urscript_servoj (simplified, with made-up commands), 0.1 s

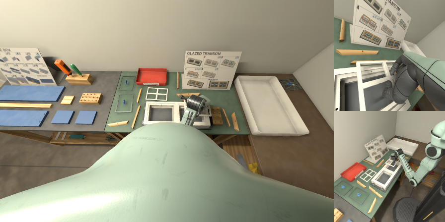R joints 25 2 129 -13 -95 17, 485 -217 100, 1 -1 -100, 68 -73 1, 11, tips 22 35 129, 24 75 131, 8 54 76, -13 51 67. Torso joints 667. Base. Head 0 62. Camera 94 0 788, 47 0 -88, 0 -100 0
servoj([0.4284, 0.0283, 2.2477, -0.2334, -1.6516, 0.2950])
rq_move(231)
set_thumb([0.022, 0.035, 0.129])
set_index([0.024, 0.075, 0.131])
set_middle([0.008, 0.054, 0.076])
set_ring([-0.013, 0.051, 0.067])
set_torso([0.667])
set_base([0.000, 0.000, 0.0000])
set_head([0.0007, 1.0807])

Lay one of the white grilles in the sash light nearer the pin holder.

servoj([0.3863, -0.0538, 2.2701, -0.2476, -1.6122, 0.3355])
rq_move(255)
set_thumb([0.022, 0.040, 0.126])
set_index([0.025, 0.068, 0.128])
set_ring([-0.013, 0.051, 0.068])
set_base([0.000, 0.000, -0.0001])
